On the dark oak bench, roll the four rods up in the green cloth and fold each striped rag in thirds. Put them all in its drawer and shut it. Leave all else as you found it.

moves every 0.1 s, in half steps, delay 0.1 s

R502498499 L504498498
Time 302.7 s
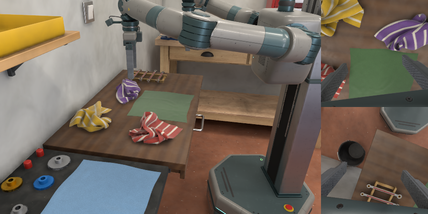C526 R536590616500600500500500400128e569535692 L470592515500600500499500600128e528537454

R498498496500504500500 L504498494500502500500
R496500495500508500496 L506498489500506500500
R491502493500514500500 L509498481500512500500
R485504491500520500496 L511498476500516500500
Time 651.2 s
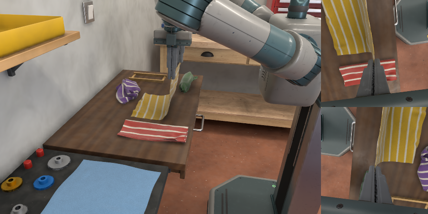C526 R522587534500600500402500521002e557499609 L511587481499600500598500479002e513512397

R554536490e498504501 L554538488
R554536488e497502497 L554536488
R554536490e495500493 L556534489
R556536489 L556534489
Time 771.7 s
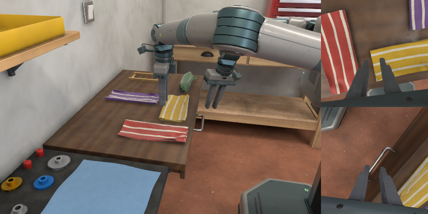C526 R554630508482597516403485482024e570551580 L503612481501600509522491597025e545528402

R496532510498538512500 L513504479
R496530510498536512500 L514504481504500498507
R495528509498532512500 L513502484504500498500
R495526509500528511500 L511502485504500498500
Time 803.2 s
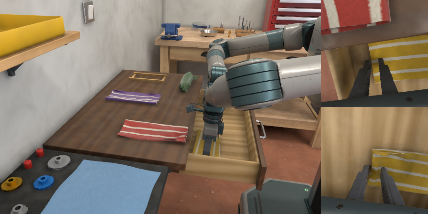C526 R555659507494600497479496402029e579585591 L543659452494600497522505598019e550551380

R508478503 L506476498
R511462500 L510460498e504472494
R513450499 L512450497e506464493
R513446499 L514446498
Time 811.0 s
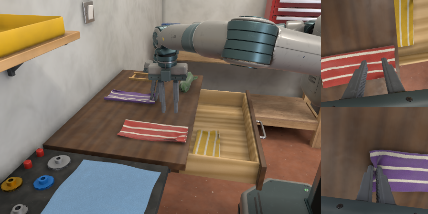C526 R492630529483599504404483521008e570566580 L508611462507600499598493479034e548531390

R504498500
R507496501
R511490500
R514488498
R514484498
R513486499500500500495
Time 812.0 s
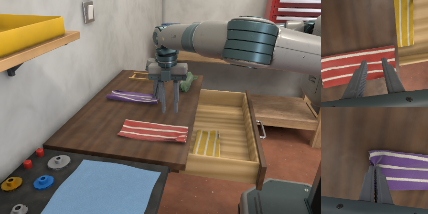C526 R494628529483599504404483521003e570565582 L508611462507600499598493479034e548531390

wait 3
R509498501 L501498502
R514498498 L498498505
R523498497 L497498508
R530498494 L496498510
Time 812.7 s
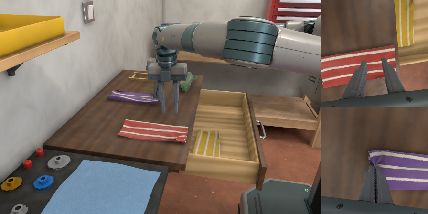C526 R495627529483598504404483521003e571565583 L508611462507600499597493479034e548531391

R534498494 L496498510
R541498494 L494498511
R544498492 L494498511
R548498491 L493498514
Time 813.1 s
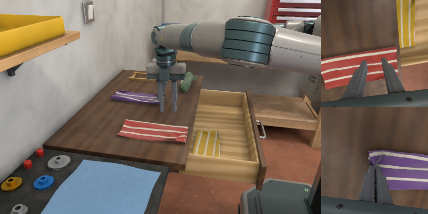C526 R500627528483598504404482521003e572565585 L507611463507600499597493479034e547532393

R553498491 L491498515
R554498490 L490498517
R558498489 L490498517
R560498488 L490498517
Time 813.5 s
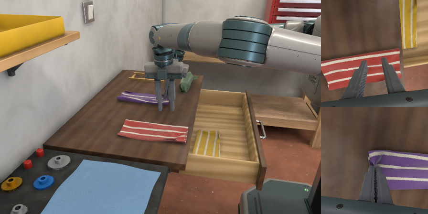C526 R508627526483598504404482521003e574566589 L505611466507600499598493479034e546532395

R563498489 L491498519
R564498488 L491498521
R564498486 L490496522
R564500486 L490496522
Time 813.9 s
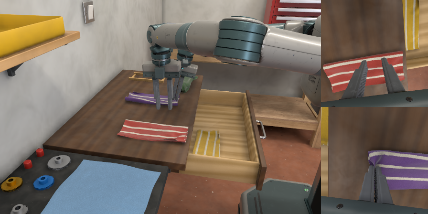C526 R519627524483598504404482521003e576567593 L503611469507600499597493479034e545533400

R564500486 L490498524
R564500488 L491498525e491500536
R564498488 L491500530
R562498487 L491500536
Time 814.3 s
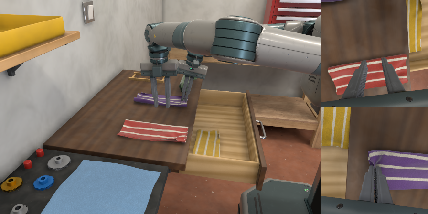C526 R529628521483598504404482521003e577568596 L501611473507600499597493479034e544532404

R560498488 L493502546
R558498489 L495504554500500500500
R556498489 L495506565499502498500
R554498488 L495508571
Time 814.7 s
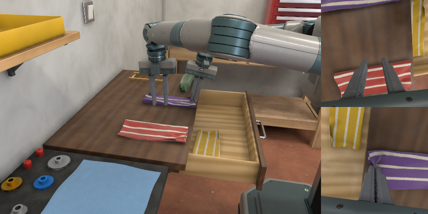C526 R539627519483598504404482521003e578569597 L499612481507600498597493479034e542534413

R550498490 L497510580499500498500e491512586
R546498490 L498512583
R542498491 L499514585
R536498493 L502516586499500498500
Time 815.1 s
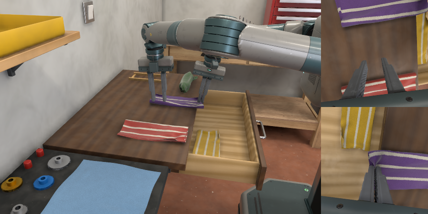C526 R546627518483598504404482521003e578569597 L498613492509600498597491479034e541535423

R532500493 L501516584
R526498494 L504514581
R519498494 L506516576
R514498496 L508516570e509518579
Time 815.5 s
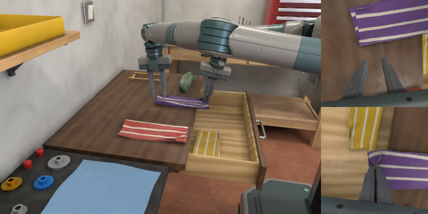C526 R551628517483598504404483521003e578570597 L498617508510599497597489479034e540540441

L510518565
L510520561500500500500
L511524558
L512524555
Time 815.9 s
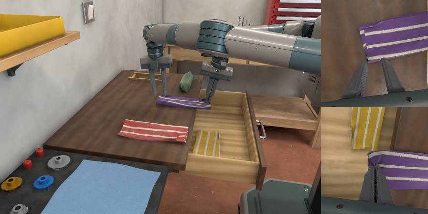C526 R553628516483599504404483521003e578570597 L499620519510599497597489479034e542543453

L511522547
L509518537
L507512523
hold
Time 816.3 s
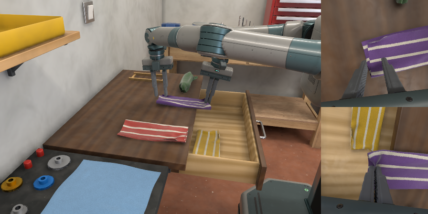C526 R552628517483599503404483521003e578570597 L501624527511599497597489479034e544546460

hold
hold
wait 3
L502498495
hold
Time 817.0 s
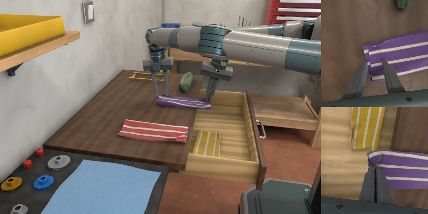C526 R552628517483599503404483521003e578570597 L501624527510599497597489479034e544547460

hold
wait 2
L502506499
L499514498
L500524500
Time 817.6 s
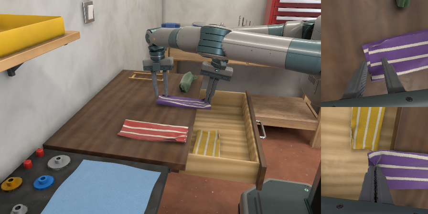C526 R553628517483599503404483521003e578570597 L501625527510599497597489479034e544547460

L498528501501500497500
L500526500
L500520500
L499512498
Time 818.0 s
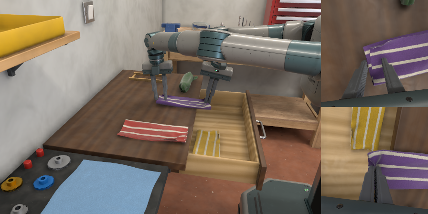C526 R552628517483599503404483521003e578570597 L500630527512599498597488479034e544551461

L501506497500500500496
hold
L506502498499500498495
L507502497
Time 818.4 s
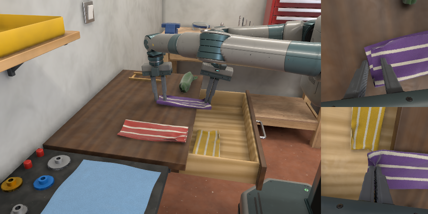C526 R553627516483599503404483521003e578570597 L500630528512599498597488479025e544551462

L509502496498500496496
L511502495498500494500
L511502495498500494496
L512502497498500494500
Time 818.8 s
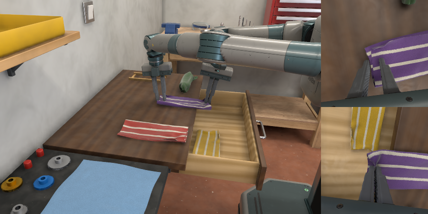C526 R552628516483599503404483521003e578570597 L501630527513599497597487479022e544552462

L512502497
L511502495500500496500
hold
hold
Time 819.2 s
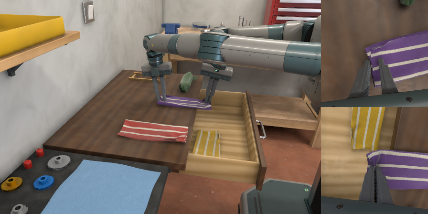C526 R552628517483599503404483521003e578570597 L501630527515599497597485479019e544552463

L507502497
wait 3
L507502497499500498500
L507502497500500500500
L507502497501500502495e499498503
hold
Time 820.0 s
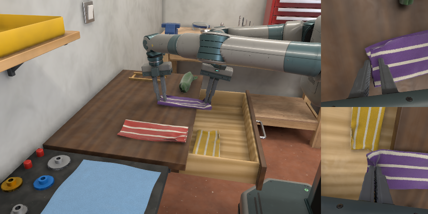C526 R552628517483599503404483521003e578570597 L502630527515599497597485479019e544552462

L507502497500500500492
L507502497
L507502497499500498497
L509502496
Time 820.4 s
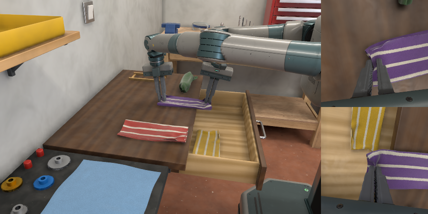C526 R553627516483599503404483521003e578570597 L502630527514599497597486479011e544551462

L510502498498500496500
hold
L507502497
hold
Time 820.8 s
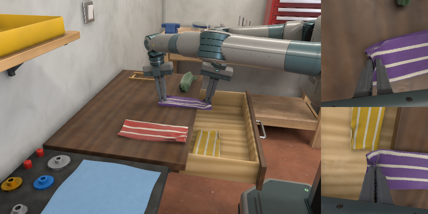C526 R553628516483599503404483521003e578570597 L503630527516599496596484479008e544551462

L506502498
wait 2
L504500498
L504496498
L504488498501500502500
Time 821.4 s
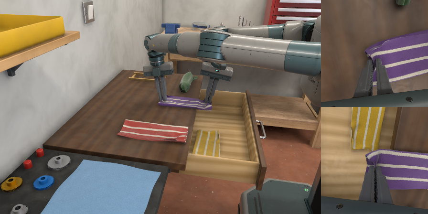C526 R553628516483599503404483521003e578570597 L503630527516599496596484479008e544551462

L504484498502500504500
L504480498502500504495
L504482498502500504500
L502486499
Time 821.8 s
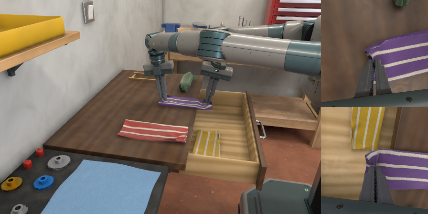C526 R552628516483599503404483521003e578570597 L504628527514599497597485479002e544549460

hold
hold
hold
hold
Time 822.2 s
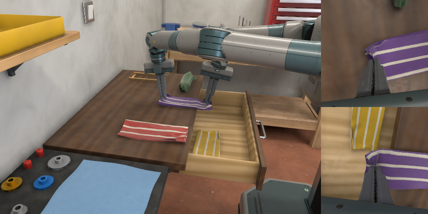C526 R552628517483599503404483521003e578570597 L503627527514599497597486479002e544548460

hold
R504488498 L504488498
R504478498 L504478498
R506462498 L504464498
R506454498e495454498 L506456498
R506450498e495438498 L506452498
